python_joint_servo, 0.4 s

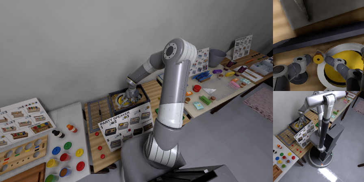R joints 36 41 42 120 -58 43 -49, 522 -6 158, 1 0 -100, 23 97 0, 31, tips 0 -28 175, 30 105 171, 0 26 178, -30 103 172. Torso joints 815. Base. Camera 13 132 940, 61 -21 -77, -32 -95 0
arm.servo_j([0.631, 0.721, 0.729, 2.086, -1.020, 0.747, -0.860])
arm.gripper.move(0.031)
arm.move_thumb(0.000, -0.028, 0.175)
arm.move_index(0.030, 0.105, 0.171)
arm.move_middle(0.000, 0.026, 0.178)
arm.move_ring(-0.030, 0.103, 0.172)
torso.move(0.815)
base.move(0.000, 0.000, 0.000)

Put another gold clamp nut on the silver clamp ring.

arm.servo_j([0.714, 0.667, 0.798, 2.072, -0.958, 0.832, -1.013])
arm.gripper.move(0.033)
arm.move_thumb(0.000, -0.029, 0.176)
arm.move_index(0.030, 0.123, 0.158)
arm.move_middle(0.000, 0.027, 0.178)
arm.move_ring(-0.030, 0.124, 0.158)
